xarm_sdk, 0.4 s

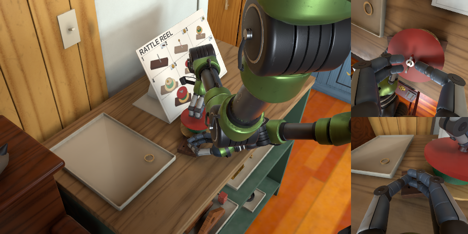R 496 127 40, 72 60 -35, 64 -77 1, 0, tips 0 -4 144, 12 4 146, -12 4 144. L 563 70 91, -22 27 -94, 59 -73 -34, 19, tips 0 19 129, 12 -18 131, -12 -18 131. Base. Camera -257 569 941, 67 -33 -67, -44 -90 0
right.set_servo_cartesian([495.8, 127.5, 39.8, 178.4, -69.5, 41.5])
right.set_gripper_position(0)
right.move_thumb(0.0, -4.3, 143.9)
right.move_index(11.5, 4.4, 146.2)
right.move_middle(-11.5, 3.9, 144.2)
left.set_servo_cartesian([562.8, 70.5, 91.4, -159.9, -0.1, 39.1])
left.set_gripper_position(130)
left.move_thumb(0.0, 18.5, 129.3)
left.move_index(11.5, -17.9, 130.5)
left.move_middle(-11.5, -17.9, 130.8)
base.move(0.0, 0.0, 0.0)

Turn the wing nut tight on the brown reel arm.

right.set_servo_cartesian([492.8, 126.9, 26.5, 179.4, -68.2, 40.6])
right.move_thumb(0.0, -3.3, 143.5)
right.move_index(11.5, 3.3, 146.1)
right.move_middle(-11.5, 5.7, 146.2)
left.set_servo_cartesian([564.0, 71.7, 89.4, -159.8, 0.0, 39.1])
left.set_gripper_position(72)
left.move_thumb(0.0, 13.4, 129.3)
left.move_index(11.5, -13.0, 130.5)
left.move_middle(-11.5, -12.9, 130.8)
base.move(0.1, 0.1, 0.0)
